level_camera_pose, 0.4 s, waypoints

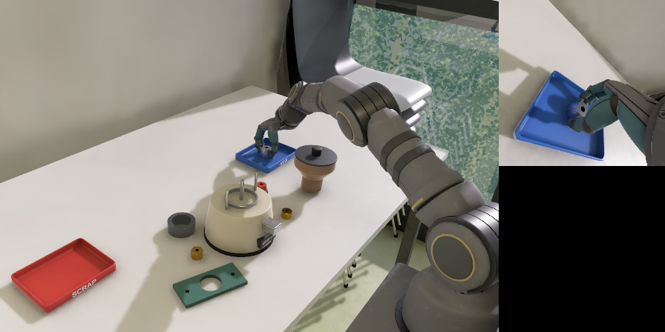R 82 576 1077, 0 100 0, -58 0 82, 29, tips 13 20 104, 20 62 105, 6 60 105. Base. Camera 1334, 3 50 87, 100 -6 0
R521644519500600500442500582029t500500500i500500500m500500500 B500500500

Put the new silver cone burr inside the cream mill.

R520643519500600500442500582012t500513497i499493499m499493498
